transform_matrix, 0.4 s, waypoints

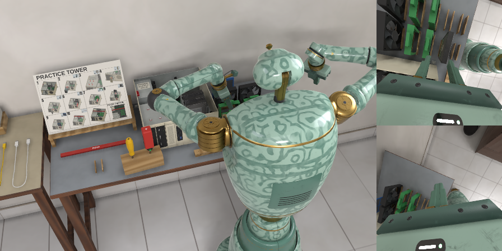R 386 -338 1080, 20 -27 -94, -82 -58 -1, 0. L 456 55 991, 1 -34 -94, -100 -1 0, 42. Base. Camera -878 482 2238, 70 -12 -70, -22 -97 -6
right matrix: 0.544 -0.815 0.198 0.386 -0.770 -0.579 -0.269 -0.338 0.335 -0.006 -0.942 1.080; gripper: 0.000
left matrix: 0.012 -1.000 0.006 0.456 -0.941 -0.014 -0.338 0.055 0.338 -0.002 -0.941 0.991; gripper: 0.042
base: 0.000 0.000 0.000

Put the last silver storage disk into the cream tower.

right matrix: 0.544 -0.815 0.199 0.386 -0.770 -0.579 -0.269 -0.338 0.335 -0.006 -0.942 1.080
left matrix: 0.006 -1.000 0.002 0.433 -0.940 -0.007 -0.341 0.025 0.341 0.000 -0.940 0.965
